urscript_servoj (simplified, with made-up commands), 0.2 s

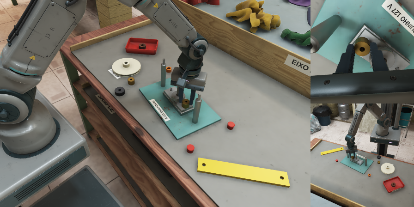R joints 32 36 8 103 -8 42 134, 524 -223 75, 0 -1 -100, -46 89 -1, 27. Torso joints 494. Base. Camera 15 -579 661, 50 51 -70, 71 -70 0
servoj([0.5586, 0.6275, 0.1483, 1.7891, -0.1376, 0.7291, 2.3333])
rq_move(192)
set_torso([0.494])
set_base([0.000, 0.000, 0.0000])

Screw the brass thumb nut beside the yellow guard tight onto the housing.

servoj([0.5448, 0.6235, 0.1264, 1.7940, -0.1105, 0.7196, 2.4022])
rq_move(157)
set_base([0.000, 0.000, -0.0003])
